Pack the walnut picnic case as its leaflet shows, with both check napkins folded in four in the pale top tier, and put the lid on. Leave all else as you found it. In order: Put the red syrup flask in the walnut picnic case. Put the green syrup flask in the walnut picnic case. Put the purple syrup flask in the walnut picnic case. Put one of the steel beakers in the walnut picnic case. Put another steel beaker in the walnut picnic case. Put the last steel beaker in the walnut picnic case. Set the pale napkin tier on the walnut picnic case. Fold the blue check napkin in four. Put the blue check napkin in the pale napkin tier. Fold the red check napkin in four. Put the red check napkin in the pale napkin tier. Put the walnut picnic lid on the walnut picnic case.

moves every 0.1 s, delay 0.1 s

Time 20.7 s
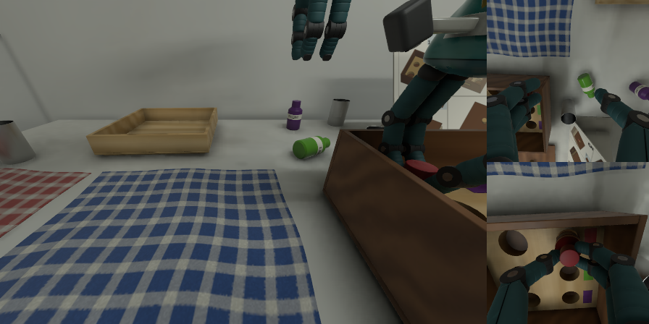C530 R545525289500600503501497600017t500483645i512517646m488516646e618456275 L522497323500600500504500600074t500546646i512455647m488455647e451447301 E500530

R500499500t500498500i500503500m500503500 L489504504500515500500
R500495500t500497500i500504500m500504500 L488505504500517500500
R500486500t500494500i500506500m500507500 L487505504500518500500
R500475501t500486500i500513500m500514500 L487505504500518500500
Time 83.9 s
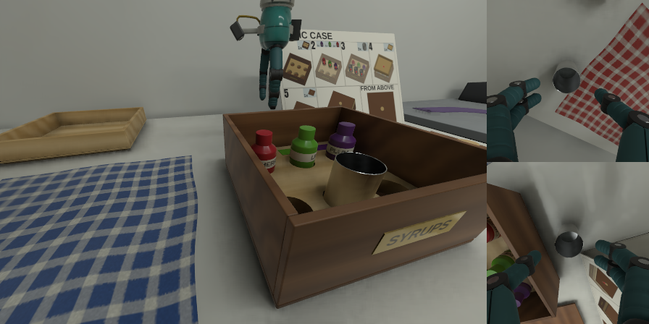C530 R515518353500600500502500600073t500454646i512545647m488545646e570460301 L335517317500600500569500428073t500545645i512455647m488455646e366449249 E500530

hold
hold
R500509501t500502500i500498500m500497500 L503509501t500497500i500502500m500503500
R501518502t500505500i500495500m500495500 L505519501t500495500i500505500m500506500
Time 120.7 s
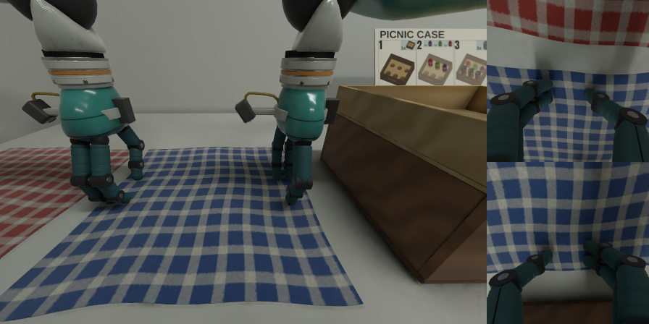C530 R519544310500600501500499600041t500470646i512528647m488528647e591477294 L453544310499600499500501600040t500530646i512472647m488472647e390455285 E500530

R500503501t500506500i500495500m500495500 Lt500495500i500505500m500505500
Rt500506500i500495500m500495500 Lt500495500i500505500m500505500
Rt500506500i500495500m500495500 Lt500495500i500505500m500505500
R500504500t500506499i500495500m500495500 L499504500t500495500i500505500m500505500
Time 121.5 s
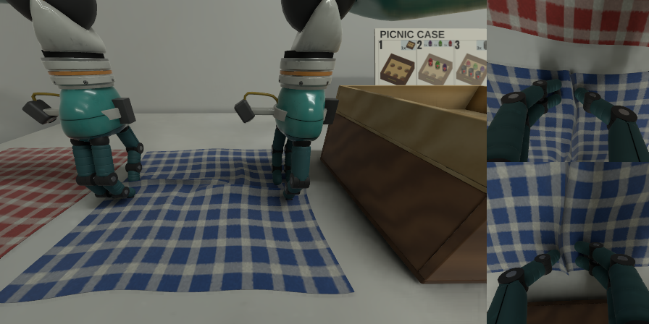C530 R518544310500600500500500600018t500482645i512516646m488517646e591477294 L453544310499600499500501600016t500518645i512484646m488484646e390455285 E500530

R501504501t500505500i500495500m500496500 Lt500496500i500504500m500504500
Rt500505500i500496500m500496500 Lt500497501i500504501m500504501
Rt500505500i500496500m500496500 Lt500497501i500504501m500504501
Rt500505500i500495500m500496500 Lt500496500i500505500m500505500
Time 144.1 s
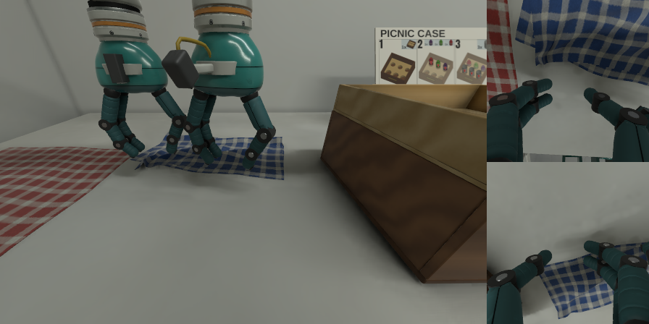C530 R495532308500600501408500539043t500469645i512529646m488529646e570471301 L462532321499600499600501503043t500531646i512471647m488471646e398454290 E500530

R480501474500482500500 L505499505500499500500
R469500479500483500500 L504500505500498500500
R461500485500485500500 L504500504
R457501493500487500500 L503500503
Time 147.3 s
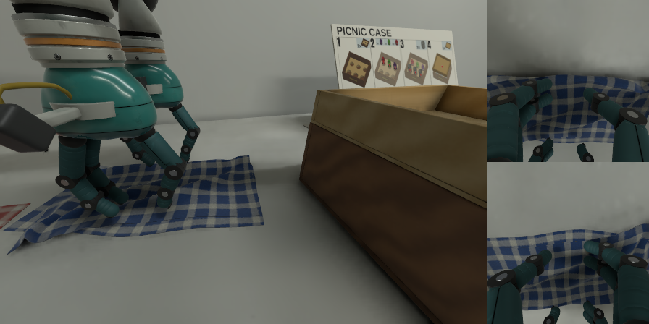C530 R467540295500600500400500495043t500469645i512529646m488529646e542476299 L466540323500600500600500505042t500530646i512471647m488471646e402459293 E500530

R500510500 L500510500
R500505500 L500505500
hold
hold
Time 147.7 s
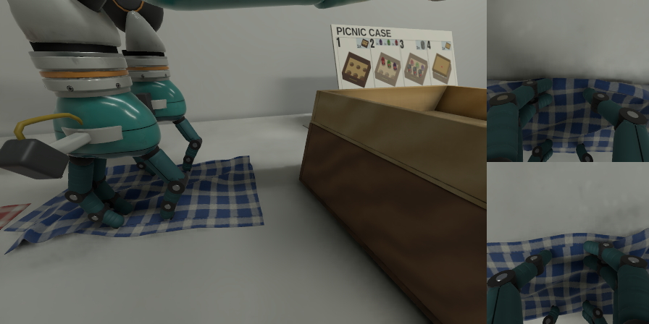C530 R467544295500600500400500496042t500469645i512529646m488529646e542479299 L466544324500600500600500504041t500530645i512471647m488471646e402461293 E500530

Rt500504500i500496500m500496500 Lt500495500i500505500m500505500
R500503500 L499503500
Rt500504500m500496500 Lt500495500i500505500
Rt500504500i500496500m500496500 Lt500495500i500505500m500504500
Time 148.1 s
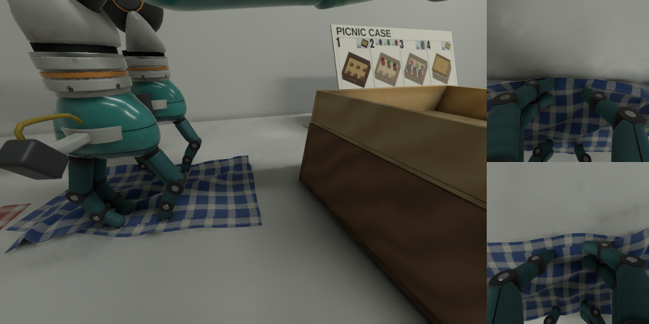C530 R467544295500600500400500496037t500472645i512526646m488526646e542479299 L466544324500600500600500504034t500526645i512475646m488474646e402461293 E500530

Rt500504500m500496500 Lt500495500i500505500m500504500
Rt500504501i500496501m500496501 Lt500495500i500505500m500504500
Rt500504501m500496501 L499504500t500496500i500505500m500504500
Rt500504500i500496500m500496500 Lt500496500i500504500m500504500
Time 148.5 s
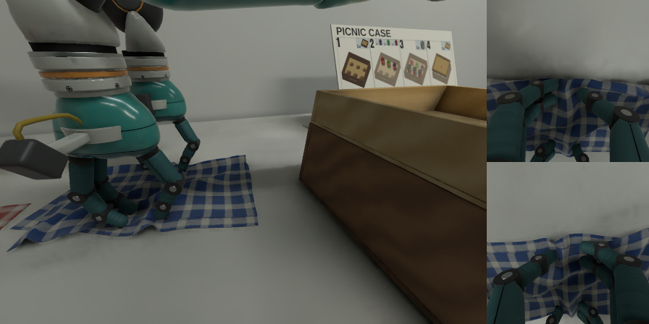C530 R467544295500600500400500496029t500476645i512523646m488522647e541479299 L466544324500600500600500504024t500521645i512480646m488479646e402461293 E500530

R501504500t500505500i500495500m500495500 L499503500t500496500i500504500m500504500
Rt500505500m500495500 Lt500496500i500504500
Rt500505500i500496500m500495500 Lt500496501i500504501m500503501
R501503501t500505500i500496500m500495500 Lt500497501i500504501m500503501
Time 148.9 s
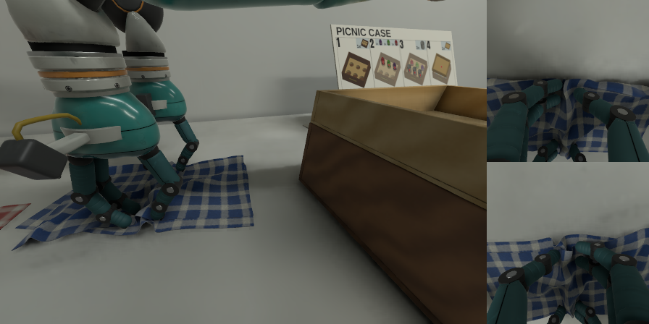C530 R467544295500600500400500496018t500482645i512518646m488517647e541479299 L467544324500600500600500504015t500516645i512485646m488483646e402461293 E500530

Rt500505500i500496500m500495500 Lt500496500i500505500m500504500
Rt500504500m500495500 Lt500495500i500506500m500505500
R501503500t500504500i500497501m500496500 Lt500495500i500506500m500505500
Rt500505500i500497501m500496500 Lt500496500i500505500m500505500
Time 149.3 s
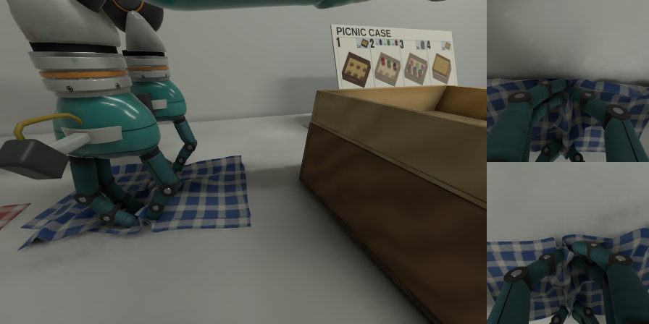C530 R467544295500600500400500496008t500487645i512514646m488511646e542479299 L467544324500600500600500504005t500511645i512490647m488487647e402461293 E500530

Ri500496500m500496500 L499504500t500495500i500506500m500505500
R501504501t500505500i500496500m500495500 Lt500495500i500506499m500505500
Rt500506500i500496500m500495500 L499504500t500500499i500501499m500506500
Rt500501500i500496501m500499500 L499504500t500500499i500501499m500507499
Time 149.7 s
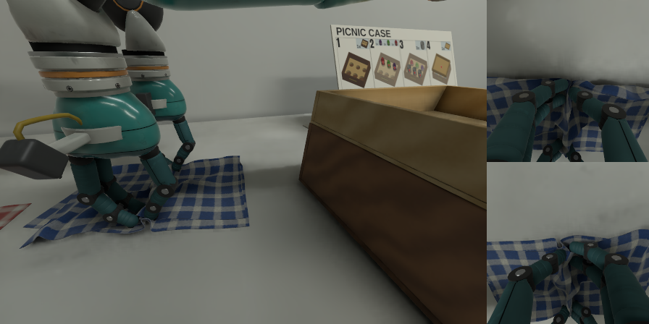C530 R467544295500600501400500496002t500490646i512510646m488510647e542479299 L466543324500600500600500504001t500509646i512493648m488490648e402461294 E500530

R501504500i500495500 L499503500t500492497i500507497m500506497
R501504500t500500499i500494500 Lt500480491i500516493m500512494
Ri500497499 L500503500t500471483i500523488m500520489
R501503500t500513494i500492496m500490496 Lt500469480i500526486m500523487
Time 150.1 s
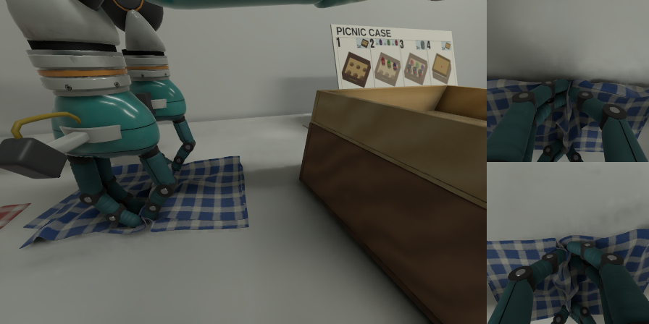C530 R467544295500600500400500496001t500489646i512506647m488509647e542479299 L466543324500600500600500504000t500509646i512493647m488492647e402461293 E500530

Rt500524487i500485491m500482491 Lt500470481
Rt500531481i500479488m500476487 L499504500
hold
hold
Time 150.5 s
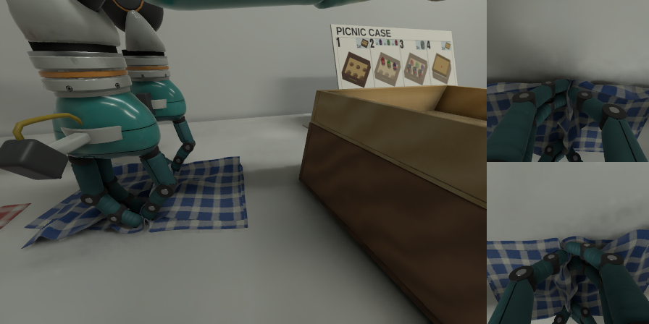C530 R467544295500600500400500496000t500493645i512506646m488508646e542479299 L466544324500600500600500504000t500508645i512493647m488493646e402461293 E500530

Rt500528482
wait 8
R500490501 L499491500
R500477501 L499478500
R500463501 L500463501
R500455500 L501455500
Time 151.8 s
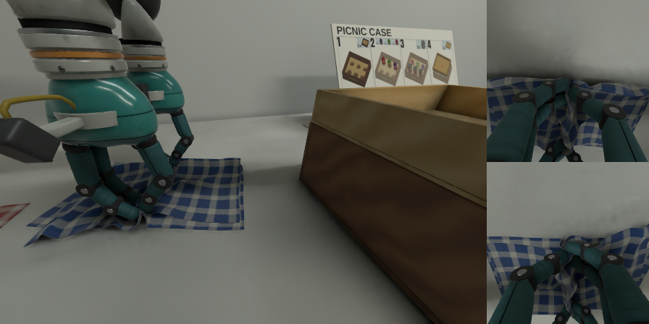C530 R467539295500600500400500496000t500493644i512506646m488507646e542476299 L466539323500600500600500504000t500508645i512493647m488493646e401459293 E500530

R500452500 L501451500
R501452500 L500452500
R501453499e499471500 L500453500e499475494
R501453498 L500453499500499500500
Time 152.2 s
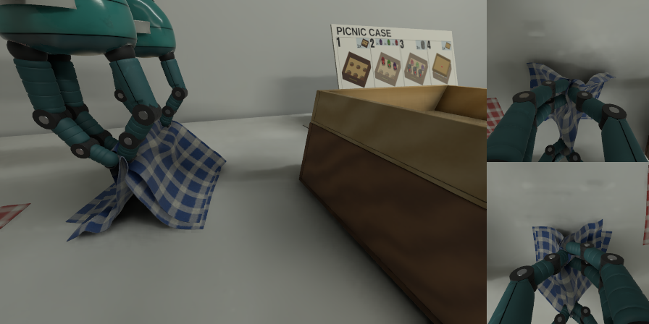C530 R467519295500600500400500496000t500494644i512506646m488507646e542465300 L466519323500600500600500504000t500508645i512493647m488493646e400449290 E500530

R503453497500497500500 L499452496500496500500
R505453495500493500500 L498453493500493500500
R507456492500489500500e505465496 L498456491499490500500
R508461491500488500500e506464495 L497461490499488500500
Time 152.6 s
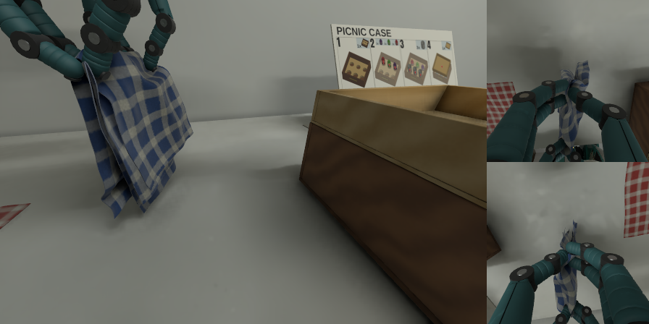C530 R469498293500600501400500491000t500494644i512506646m488507646e542453300 L466498322500600501600500509000t500508645i512493647m488493646e399439287 E500530

R507470493500490500500m500478488e506476496 L497470491500489500500
R505480495499493499500e503483496 L498480493500493500500
R502490498499496499500e502488497 L499490497
R501497500e501496499 L500497500499499500500
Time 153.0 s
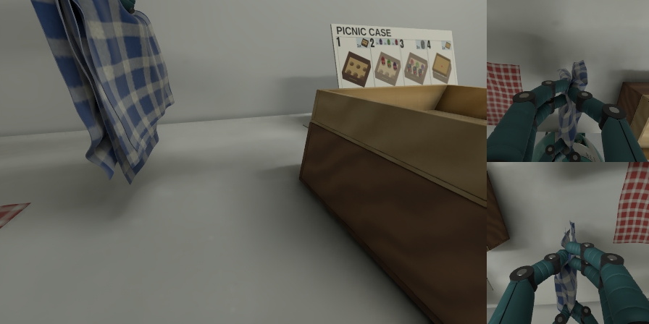C530 R471484290500600500403500476000t500494644i512506646m488507646e545441298 L465484318500600500597500524000t500508645i512493647m488493646e398433284 E500530

hold
L500500500
hold
B499499500
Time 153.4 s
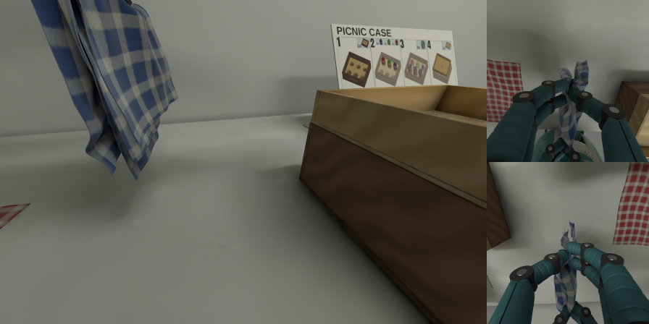C530 R472484290500600500403500475000t500494644i512506646m488507646e545440297 L465484318500600500597500525000t500508645i512493647m488493646e398433284 E500530

B498496500
B496491500
B493485500
B491479500
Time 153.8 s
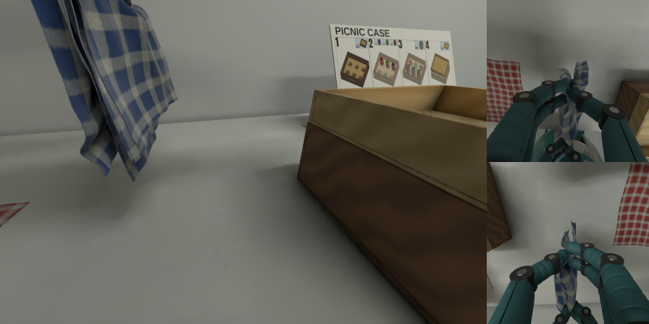C530 R472484290500600500403500475000t500494644i512506646m488507646e545440297 L464484318500600500597500525000t500508645i512493647m488493646e399433283 E500530

B488475501
B486471501
B485467500
B485465500
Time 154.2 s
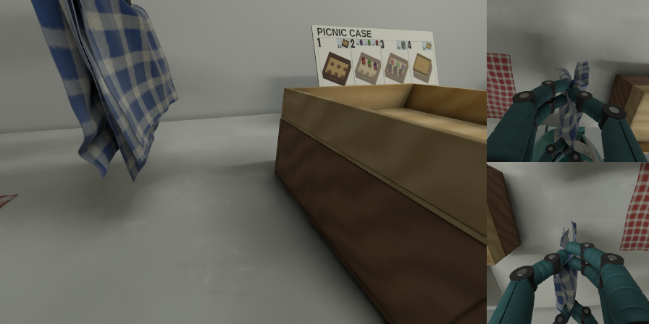C530 R472484290500600500403500475000t500494644i512506646m488507646e545440297 L464484318500600500597500525000t500508645i512493647m488493646e398433283 E500530

B484465501
R500500500 B484465501
B484466500
B485468500
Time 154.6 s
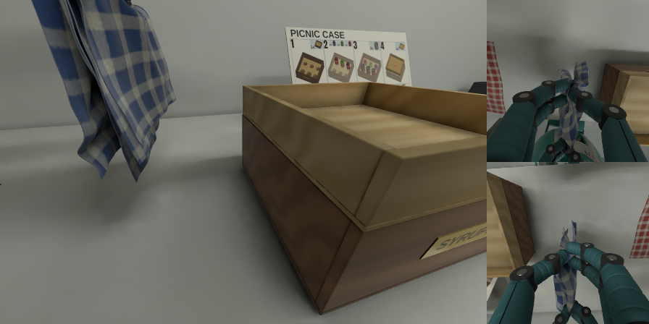C530 R472484290500600500403500475000t500494644i512506646m488507646e545440297 L464484318500600500597500525000t500508645i512493647m488493646e398433284 E500530

B486471500
B489474500
B491479500
B493485501
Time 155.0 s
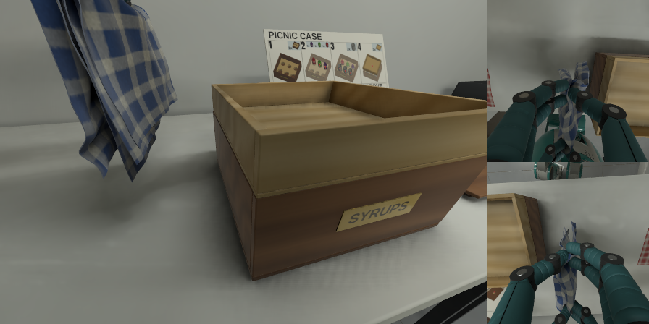C530 R472484290500600500403500475000t500494644i512506646m488507646e544440298 L464484318500600500597500525000t500508645i512493647m488493646e398433284 E500530

B496491500
hold
hold
hold
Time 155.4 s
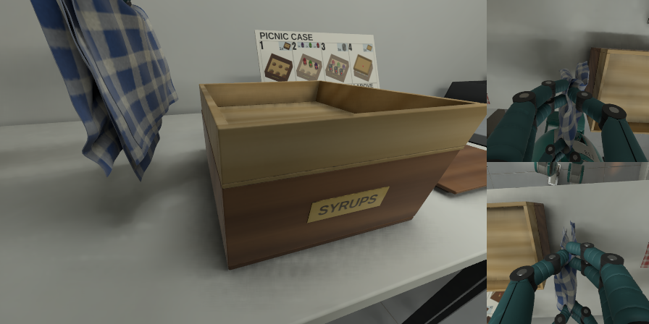C530 R472484290500600500403500475000t500494644i512506646m488507646e544440298 L464484318500600500597500525000t500508645i512493647m488493646e398433284 E500530

hold
hold
hold
hold
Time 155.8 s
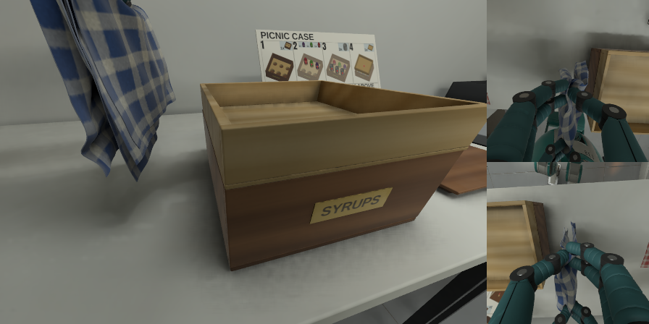C530 R472484290500600500403500475000t500494644i512506646m488507646e545440298 L464484318500600500597500525000t500508645i512493647m488493646e398433284 E500530

hold
hold
hold
hold
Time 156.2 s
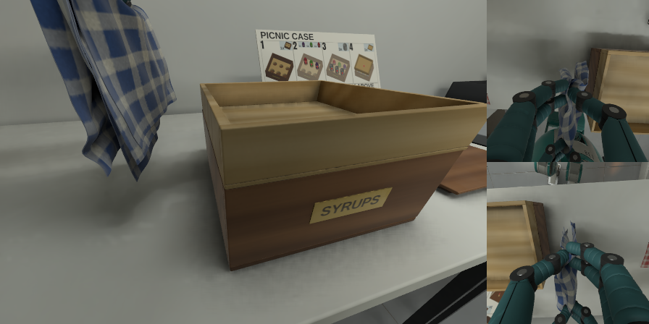C530 R472484290500600500403500475000t500494644i512506646m488507646e545440297 L464484318500600500597500525000t500508645i512493647m488493646e398433284 E500530

hold
hold
hold
hold
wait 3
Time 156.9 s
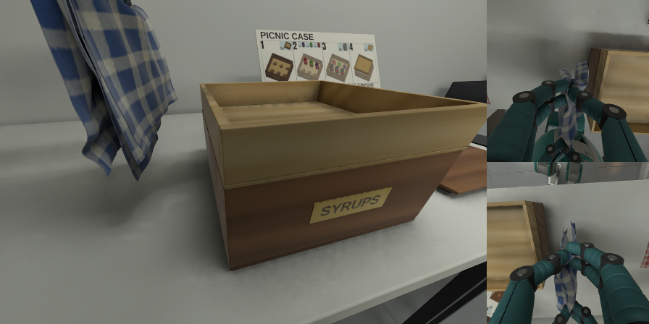C530 R472484290500600500403500475000t500494644i512506646m488507646e545440297 L464484318500600500597500525000t500508645i512493647m488493646e398433284 E500530

hold
hold
hold
hold
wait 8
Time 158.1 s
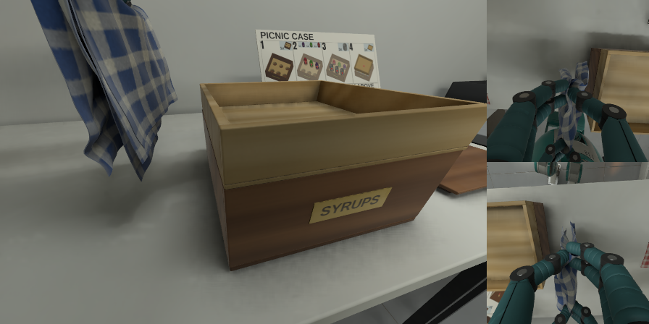C530 R472484290500600500403500475000t500494644i512506646m488507646e545440297 L464484318500600500597500525000t500508645i512493647m488493646e398433284 E500530

hold
hold
hold
hold
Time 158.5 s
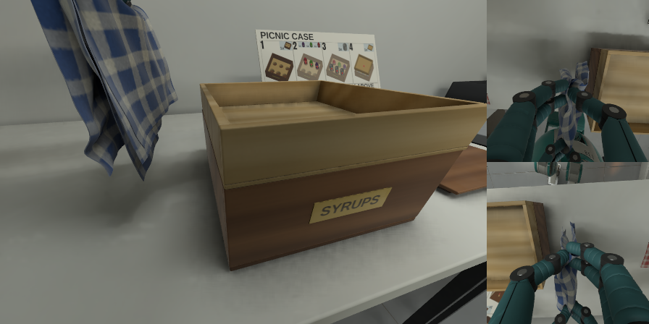C530 R472484290500600500403500475000t500494644i512506646m488507646e545440297 L464484318500600500597500525000t500508645i512493647m488493646e398433284 E500530

hold
hold
hold
hold
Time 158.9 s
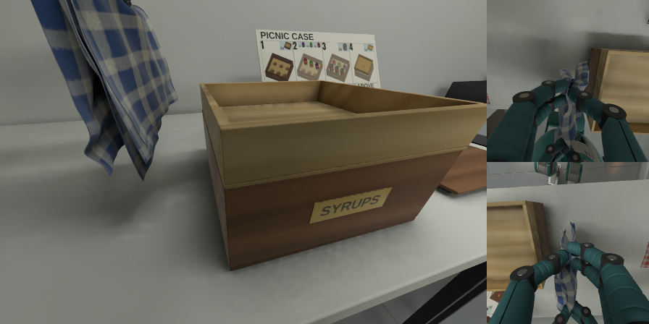C530 R472484290500600500403500475000t500494644i512506646m488507646e545440297 L464484318500600500597500525000t500508645i512493647m488493646e398433284 E500530

hold
hold
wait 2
Rt500526483
hold
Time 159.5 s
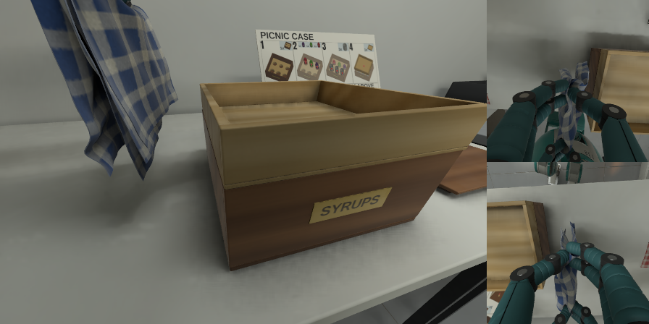C530 R472484290500600500403500475000t500494644i512506646m488507646e545440297 L464484318500600500597500525000t500508645i512493647m488493646e398433284 E500530

hold
hold
hold
hold
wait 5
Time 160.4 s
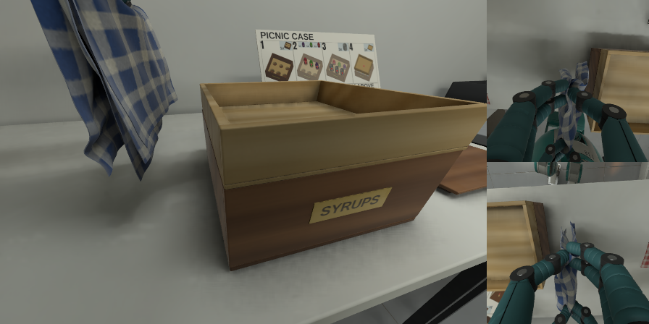C530 R472484290500600500403500475000t500494644i512506646m488507646e545440297 L464484318500600500597500525000t500508645i512493647m488493646e398433284 E500530

hold
hold
R513500502 L513500502
R527500504 L527500505
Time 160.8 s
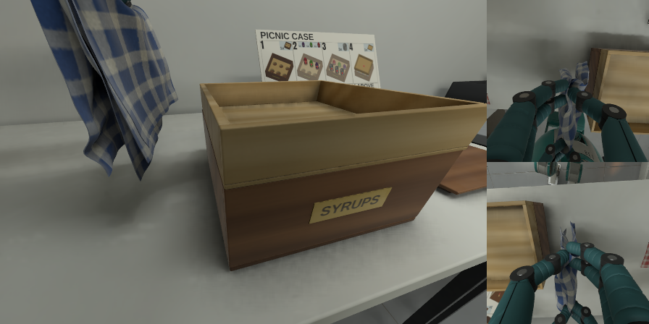C530 R472484290500600500403500475000t500494644i512506646m488507646e545440297 L465484318500600500597500525000t500508645i512493647m488493646e398433284 E500530

R537501507500501500500 L538501508
R541504510 L541503510
R541506511 L541506510
R540508510 L540508511
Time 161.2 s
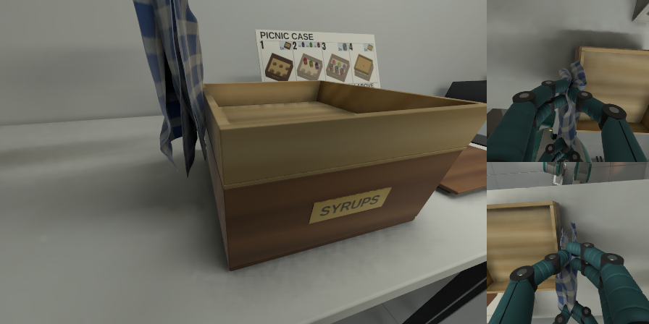C530 R488485293500600500403500476000t500494644i512506646m488507646e559443299 L481485321500600499597500525000t500508645i512493647m488493646e410433291 E500530

R540511510 L540511511e538503513
R539514510 L540514510e538504511
R538516510 L539516510
R538518510 L537519510
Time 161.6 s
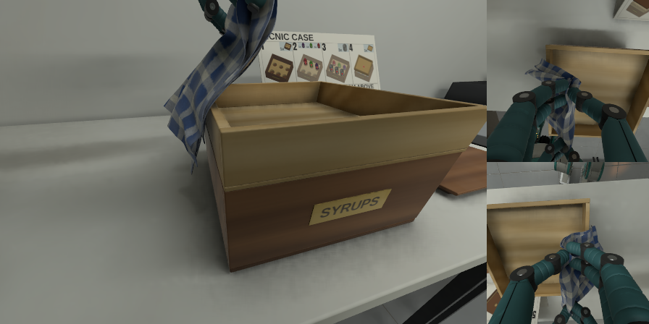C530 R505490297500600500403500476000t500494644i512506646m488507646e576448298 L498490325500600499597501525000t500508645i512493647m488493646e427435296 E500530

R537520510 L536520510
R535523509e534512488 L535523509
R534525509e533511486 L534525509
R533525508 L533526509
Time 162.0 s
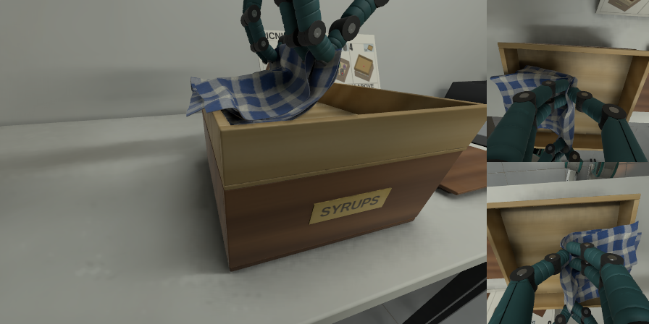C530 R521499301500600500403500476000t500494644i512506646m488507646e593454293 L514499329500600499597501525000t500508645i512493647m488493646e444440300 E500530

R532526508 L532526509m500522488
R530527507 L530527508
R524522506 L523522506
R516515504 L515516504501501500500
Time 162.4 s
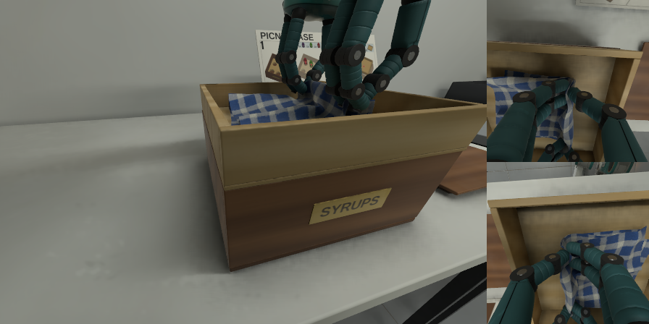C530 R535511305500600500403500476000t500494644i512506646m488507646e605460286 L528511332500600499597500525000t500508645i512493647m488493646e459448299 E500530

R508508502 L508508503
hold
hold
hold
hold
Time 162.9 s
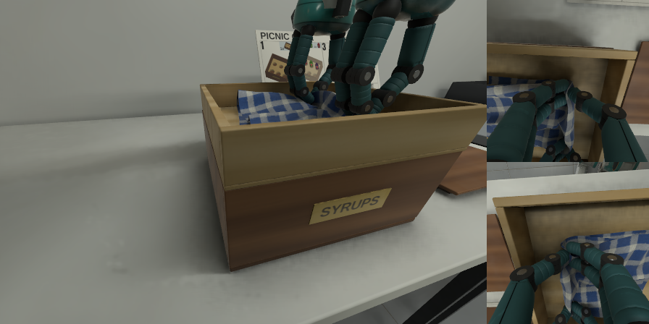C530 R538514306500600500403500476000t500494644i512506646m488507646e609462284 L531514333500600500597500524000t500508645i512493647m488493646e465451298 E500530

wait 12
Rt500525484i500480489m500480489 Lt500472482i500523487m500521489
R500499500t500511493i500492495m500492495 L500499500t500486490i500510493m500509494
Rt500489500i500511500m500511500 Lt500508499i500490499m500489500
R500498500t500476502i500522501m500521501 L500498500t500521501i500479500m500479501
Rt500474502i500524501m500523501 Lt500524502i500477501m500477502
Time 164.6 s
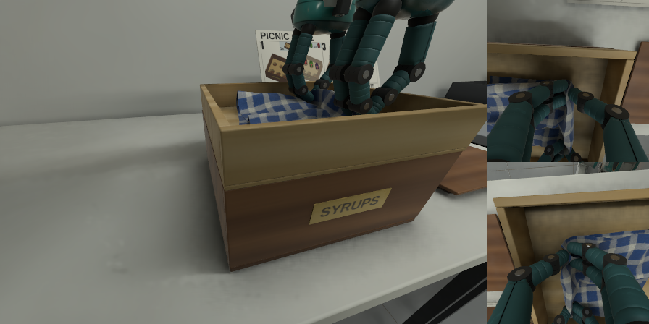C530 R538513305500600500403500476004t500490643i512510645m488511645e609461284 L531513333500600500597500524004t500511644i512490645m488489645e465451298 E500530

Rt500484501i500515500m500514500 L500498500t500516501i500485501m500486501
R500499500t500495500i500506500m500505500 Lt500506500i500494500
R500496500 L500497500m500499500
R500486500 L500486500t500499500
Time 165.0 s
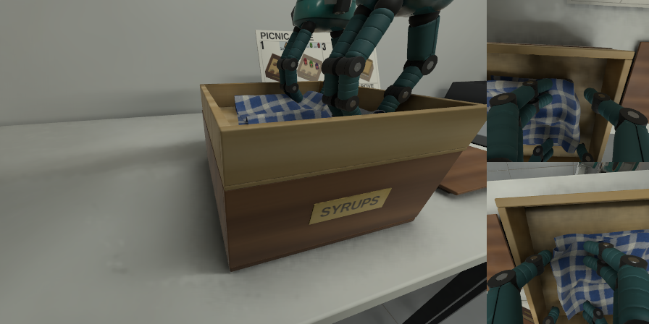C530 R538513305500600500403500476043t500469645i512529646m488529646e609461284 L531513333500600500597500524043t500531646i512471647m488471647e465451298 E500530

R498476501500499500500 L498474500500499500500
R490469501500496500500 L487466500500497500500
R479469502500493500500 L475465499500495500500
R468481502500488499500i500499500 L460474499500492500500
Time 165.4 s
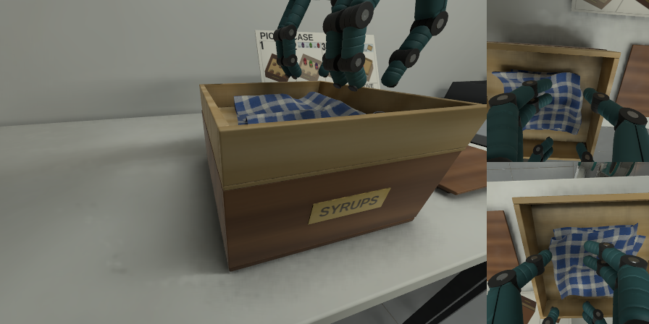C530 R535502306500600500404500472043t500470645i512530647m488529647e607457285 L527501333500600500596500527042t500530646i512471647m488471647e462446298 E500530

R460494503500484499500 L449485499499490500500
R454500504500483500500e458499522 L445490500499489500500
R450500504500484500500e454498520 L446490499500489500500e448488496
R447500503500485500500e450499517 L446489498500489500500e449488493
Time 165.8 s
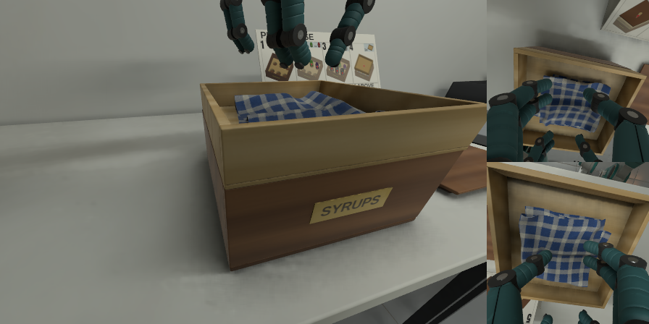C530 R517498307500600500413500451042t500470645i512529646m488529647e592455294 L506494333500600500591500541042t500530646i512471647m488471647e442439299 E500530

R447500503500486501500 L446489499499489500500e452491489
R448504504501485501500 L445493499499489500500
R449508504501483500500 L445495499499489500500
R452514504501482500500 L445499499499488500500
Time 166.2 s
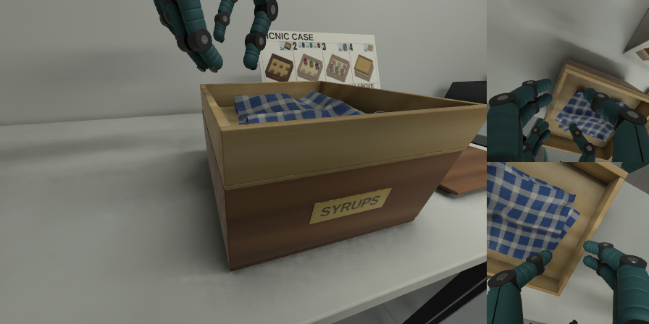C530 R494500309500600500426500432042t500470645i512529646m488529647e570455300 L482490333501600500583499556042t500530646i512471647m488471647e420435295 E500530

R456521503500481501500 L445506499500488501500
R461529503500481501500 L447513499500488501500
R465534502501482501500 L449518499500488500500
R470539502501483501500 L451524499500488500500e468507480
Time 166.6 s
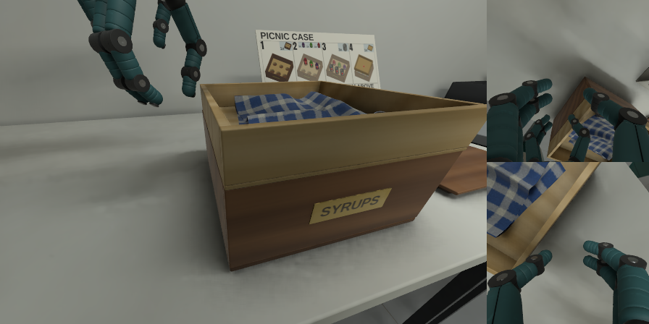C530 R476510311501600499448500415042t500470645i512529646m488529647e551460301 L459494333501600500572499570042t500530646i512471647m488471647e401437288 E500530

R475540502501484500500 L452529499500489500500
R483532501500488500500 L454531499500489501500
R489522501500492501500 L455532499499489501500
R494511501501496501500 L455531499500489500500
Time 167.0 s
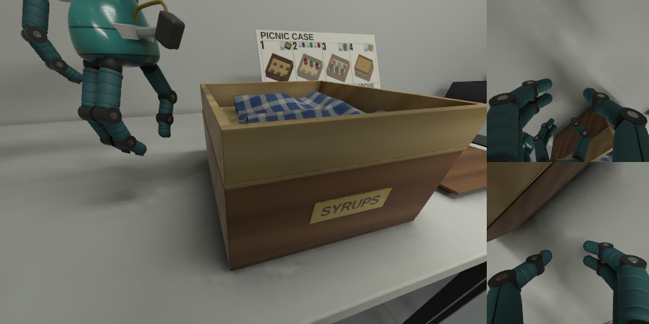C530 R466525311501600499467500406042t500470645i512529646m488529647e540468300 L438506333500600500559500581042t500530646i512471647m488471647e388441279 E500530

R498504500 L455532499500489500500
L455532499500489500500
L455532499500489500500
L455531499500489501500
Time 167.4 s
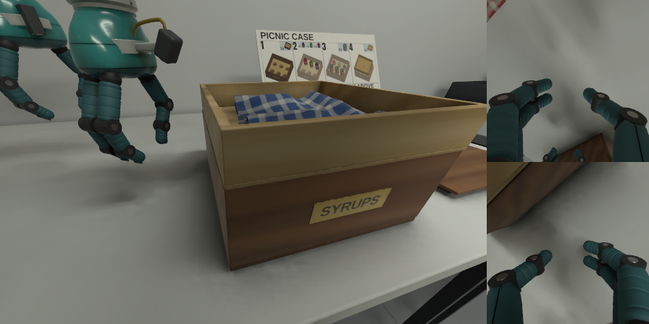C530 R465527312500600500469500405042t500470645i512529646m488529647e539470299 L419520333501600500544500590042t500530646i512471647m488471647e379447272 E500530

L459528499500490501500e490507488
L468522499501493500500e493504491
L478515499501495500500e496502495
L489508499500497500500
